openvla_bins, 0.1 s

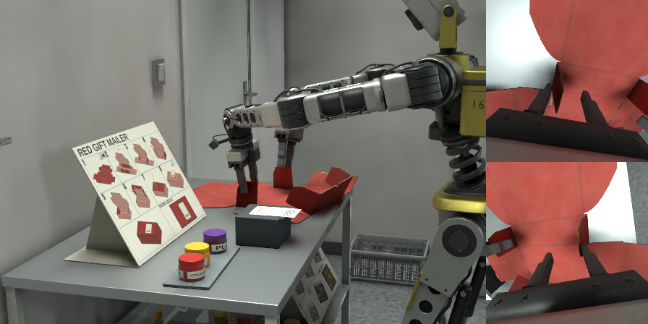R 131 4 2154, -12 99 -3, 42 7 90, 55. L 18 66 2008, 17 93 32, 48 -37 80, 55. Base. Camera 1355, -2 -98 -20

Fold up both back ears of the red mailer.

133 129 123 133 109 128 126 123 129 125 115 129 131 128 128 128 128
